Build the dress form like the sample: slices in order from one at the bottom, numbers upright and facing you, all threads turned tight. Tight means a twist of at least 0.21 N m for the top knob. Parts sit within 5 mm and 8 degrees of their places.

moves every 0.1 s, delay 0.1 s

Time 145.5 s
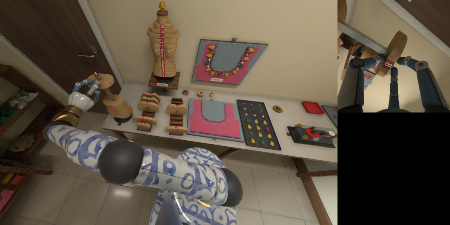C558 R412597351515503599496400504031t500470646i515511646m483511645e474570261

R500549500502500502500m498501501
R501547500502500502500i501500500e489525505
R501541500t500501500
R501529500500500501500
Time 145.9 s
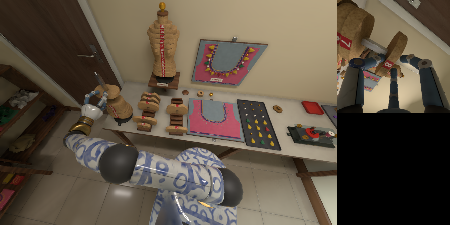C558 R412617351515501599499400501036t500470646i520513646m480512646e470580262

R500519499500500501500i501500500m499500500
R500509500
R500503500
hold
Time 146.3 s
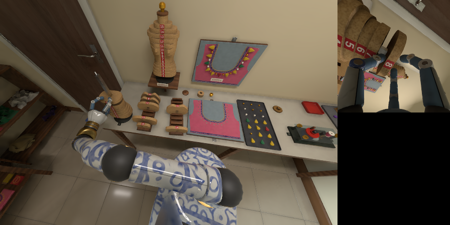C558 R412627351516500599500400500037t500470646i521513646m479512646e468585262

hold
hold
R499500493
R498501486
R498502481
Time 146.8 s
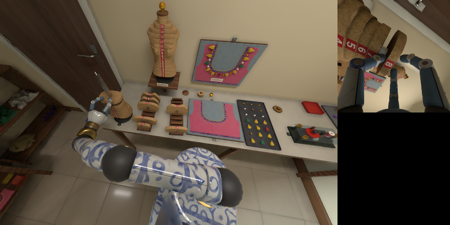C558 R412627349516501599500400501037t500471646i521513646m479512646e468585261

R499502482
R503498487497501500500
R509492492493501500500t500502500
R518485495489500500500t500503500
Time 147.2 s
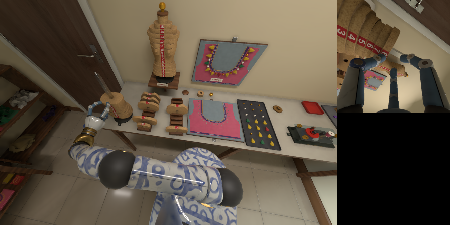C558 R412627342516502599500400502037t500471646i521513646m479512646e468583258

R525480496485500500500t500504500
R528479497482501500500t500503500
R529479498481501500500
R530481500481501501500
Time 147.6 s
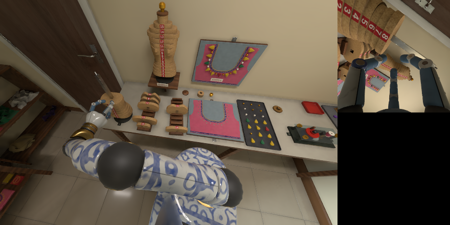C558 R421621340515522596500403523034t500474646i521513646m479512646e478564259

R530482501481501501500
R530484504481500501500
R530487506481500502500
R530490509481501502500
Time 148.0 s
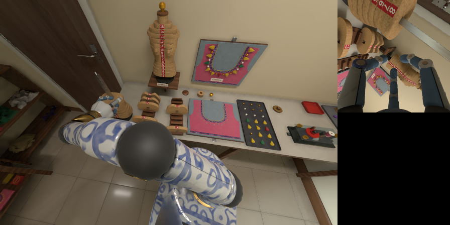C558 R434614340515549586501413549034t500475646i521513646m479512646e494547263

R529493512481501502500
R527497514481500502500
R526500517482500503500
R524504520482501503500
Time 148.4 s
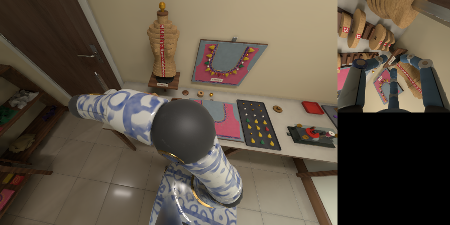C558 R447611344513571569503430572034t500475646i521513646m479512646e508539267

R521509523482501503500
R517515527481501503500
R514520530481502504500
R511525532482502504500
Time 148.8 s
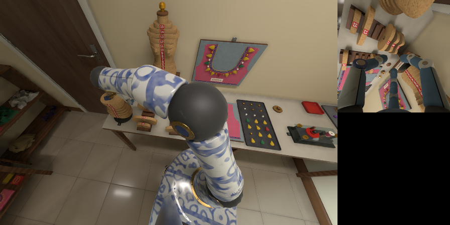C558 R456616354510588546507453588034t500475646i521513646m479512646e513540277

R507529534483502504500
R505534536483502503500
R503538537483502504500
R502539534486502504500
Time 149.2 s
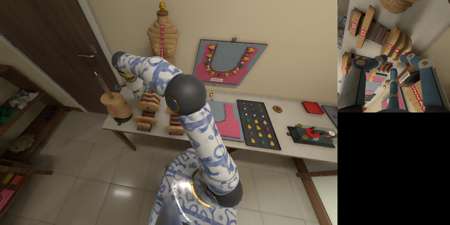C558 R459629368506598521512479597034t500475646i521513646m479512646e510553296

R501536530489502503500
R501528522492501503500
R501519514495501502500
R501508507
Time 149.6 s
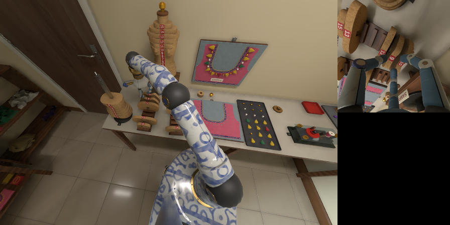C558 R460644379501600501515499599034t500475646i521513646m479512646e507576313

hold
hold
hold
hold
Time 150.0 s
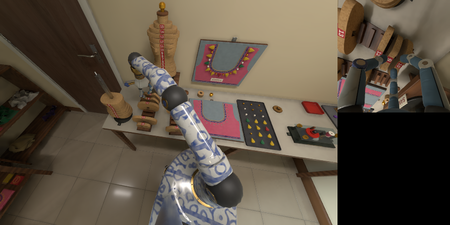C558 R460646381500600500516500599034t500475646i521513646m479512646e506580315

R500500500
R500502500
R499504500
R499505499500499501500
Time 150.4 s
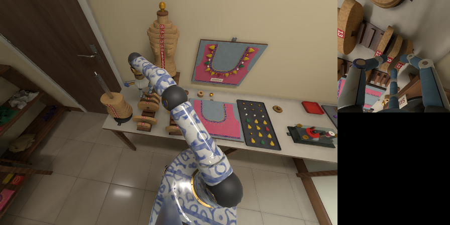C558 R460647382500600500516500599034t500475646i521513646m479512646e506580315

R500505499
R500504500
R500504500
R500505500
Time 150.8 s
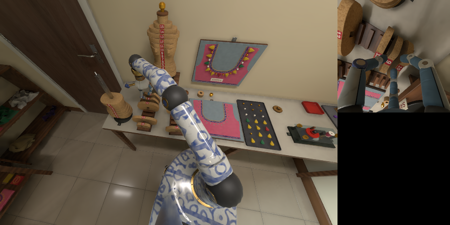C558 R460649381500600500515500599034t500475646i521513646m479512646e507580315

R500505500
R500505500
R500505499
R500505500
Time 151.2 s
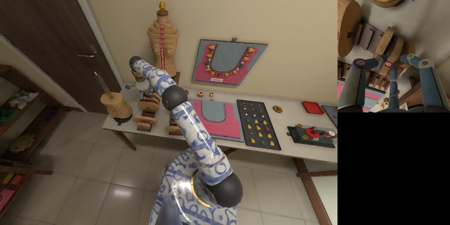C558 R460652381500600500515500599034t500475646i521513646m479512646e507581315

R500504501
R500504501
R501504501
R501505501
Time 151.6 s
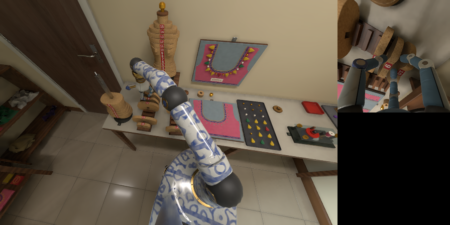C558 R460654382500600500515500599034t500475646i521513646m479512646e506582316

R500505501
R500505501
R500504499
R500504498
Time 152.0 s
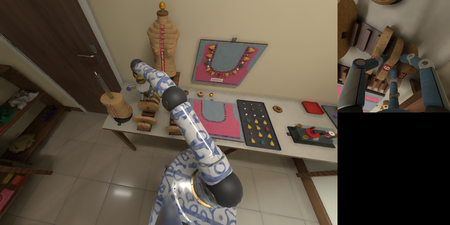C558 R460656382500600500515500599034t500475646i521513646m479512646e506583316

R500504498
R500503499
hold
hold
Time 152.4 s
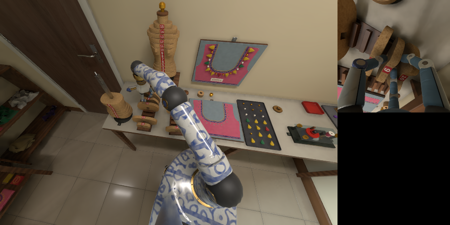C558 R460658381500600500515500599034t500475646i521513646m479512646e507582316

R500500500t500504500i496498500m504498500
R500501500
R500502500t500504500i496498500
Rt500499500i496497500m499500500
Ri496497500
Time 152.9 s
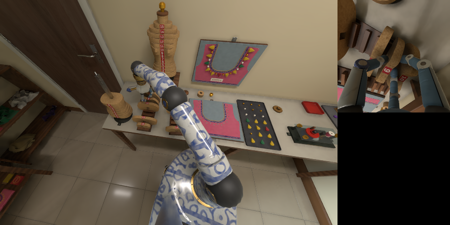C558 R460658382500600500515500599028t500478647i518512647m482511647e506583316

Ri496496500
Ri495496500
Ri495496500
Ri495496499
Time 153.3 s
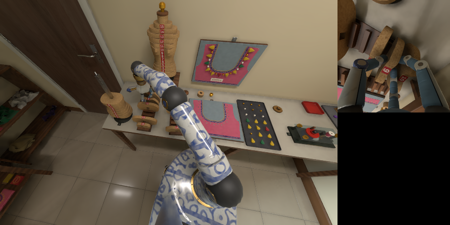C558 R460658382500600500515500599027t500476647i515510648m480511647e506583316

Ri494495499
Ri494495499
Ri494495499
Ri494494499
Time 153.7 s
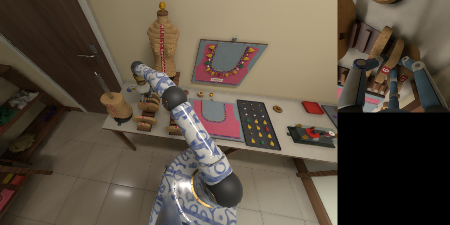C558 R460658382500600500515500599025t500475647i510508648m480511647e506583316

Ri495495498
Rt500511496i487490491m512493495
Rt500521491i476484481m523487487
Rt500527486i471480472m530483480
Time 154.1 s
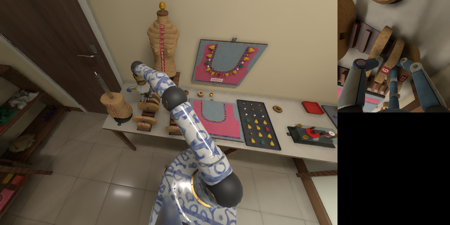C558 R460658381500600500515500599018t500476647i505507647m485509645e506583316

R500499500t500526486i477480477m521487485
Rt500527486i478480478m521487485
R500498500
Ri478479478
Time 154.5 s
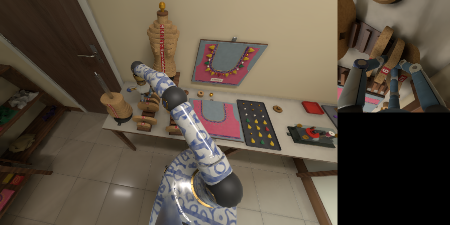C558 R460658381500600500515500599012t500477646i501507644m490507642e506583316

hold
R500498500
R500491500
R500483500
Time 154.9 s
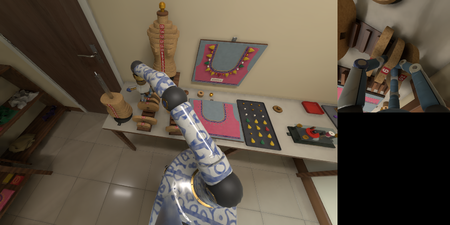C558 R460657382500600500515500599012t500477646i501507645m491507642e507583316

R499472499501500500500
R498463499502500499500i479478478
R495455497505501498500
R491450495508501498500
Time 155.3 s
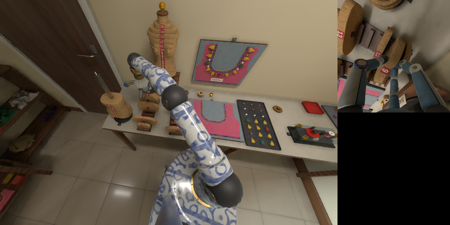C558 R459644381500600502515498599012t500477646i501507644m490507642e506579314

R488448492511500498500
R487448491512500497500
R486449490512500497500
R485450489513500497500i480477479
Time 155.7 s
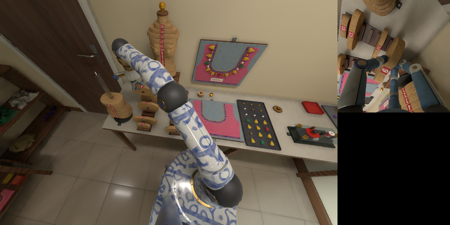C558 R454621379504598519515481597012t500477646i501507644m490507642e504568306

R484451487515501497500
R483452485516501497500
R481455483517501497500
R480459482518501497500
